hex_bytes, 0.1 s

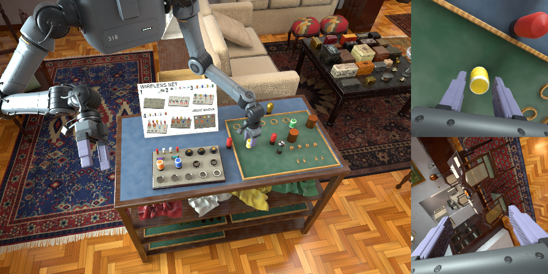R -314 675 488, 23 47 -85, 14 85 51, 94. L 239 1146 983, -1 100 0, -43 0 90, 45. Base. Camera 2030, 0 75 66, 100 0 0

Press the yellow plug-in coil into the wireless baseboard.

80080080080080080000080480A80D800800800865800800800
